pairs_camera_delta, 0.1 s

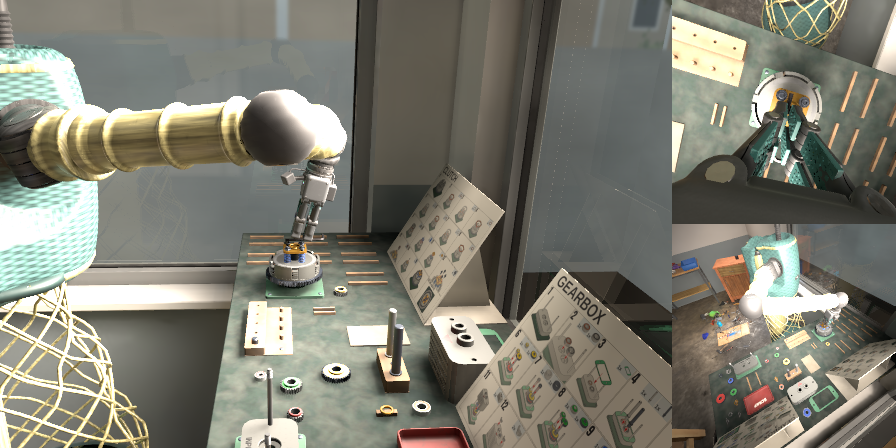R -80 19 1421, -27 92 29, -10 -33 94, 5. Base. Camera 640, 3 -94 -33

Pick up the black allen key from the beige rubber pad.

position x=-26 y=-10 z=+37 rotation rx=+0.3 ry=+0.0 rz=+0.2 grip=-1
